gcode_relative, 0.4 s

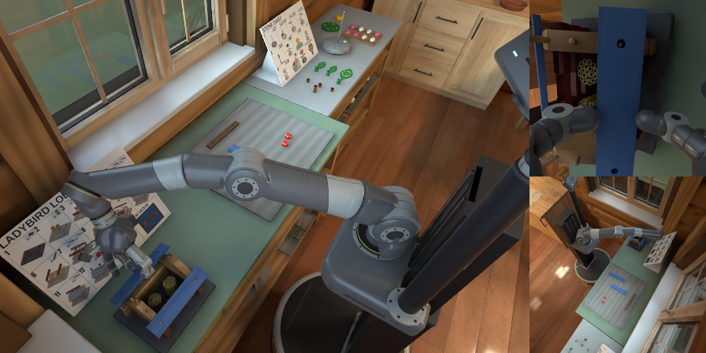R 586 411 121, -49 11 -87, 87 0 -49, 34, tips 0 -30 158, 30 95 176, 0 28 160, -30 99 175. Base. Camera 104 614 1025, 31 -58 -75, -85 -52 4

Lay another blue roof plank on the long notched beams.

G91 G1 X-4.8 Y0.3 Z-7.3 A0.0 B0.0 C0.0 S32.7
M100 (thumb) 0.0 -7.2 2.6
M100 (middle) 0.0 10.5 4.4
